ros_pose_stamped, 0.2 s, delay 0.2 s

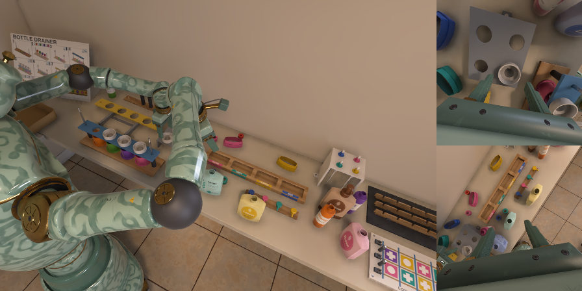R 504 -323 331, 35 -20 -92, -50 -87 0, 63. L 571 -6 106, 0 0 -100, -97 -26 0, 67. Base. Camera 80 -655 902, 55 39 -74, 65 -76 8
right_pose: {position: {x: 0.5036, y: -0.3228, z: 0.3310}, orientation: {x: 0.945, y: -0.252, z: 0.199, w: 0.052}}
right_gripper: {position: 0.0630}
left_pose: {position: {x: 0.5709, y: -0.0059, z: 0.1062}, orientation: {x: -0.793, y: 0.610, z: 0.003, w: 0.000}}
left_gripper: {position: 0.0673}
base: {forward: 0.0000, left: 0.0000, turn_left: 0.000}

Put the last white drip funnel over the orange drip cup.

right_pose: {position: {x: 0.5046, y: -0.3264, z: 0.3329}, orientation: {x: 0.945, y: -0.253, z: 0.201, w: 0.055}}
left_pose: {position: {x: 0.5732, y: -0.0100, z: 0.1037}, orientation: {x: -0.793, y: 0.610, z: -0.001, w: 0.001}}
base: {forward: 0.0000, left: -0.0001, turn_left: 0.000}
